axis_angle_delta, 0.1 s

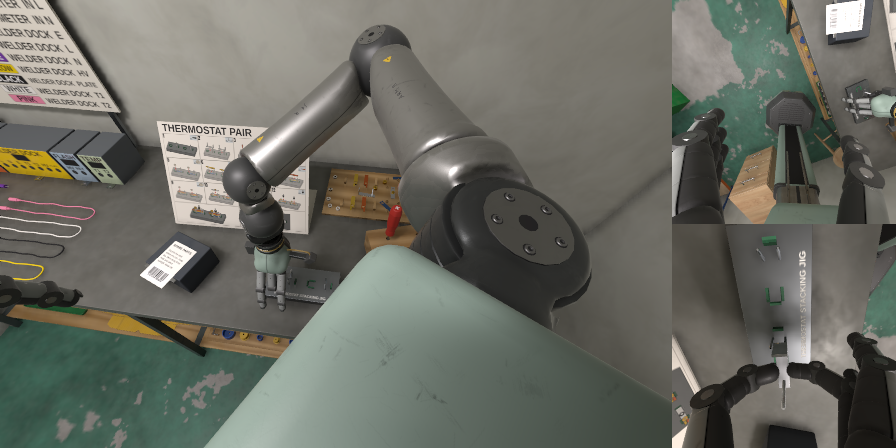R 400 -222 65, 2 0 -100, -50 86 -1, 7, tips 0 -14 129, 23 77 145, 0 10 131, -23 78 145. L 398 102 403, 0 0 -100, 0 -100 0, 126, tips 0 76 145, 23 -74 147, 0 -74 147, -23 -74 147. Base. Head -52 52. Camera 101 -60 675, 38 -48 -79, -79 -62 0

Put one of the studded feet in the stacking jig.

right position: 0.2 -0.1 -0.3; gripper: 0.0; thumb: 0.0 0.6 -0.3; index: 0.0 0.0 0.0; middle: 0.0 -0.8 -0.5; ring: 0.0 0.0 0.0
left position: 0.0 0.0 0.0; rotation: -0.49 -0.87 0.03 0.1
base: 0.0 0.0 0.0
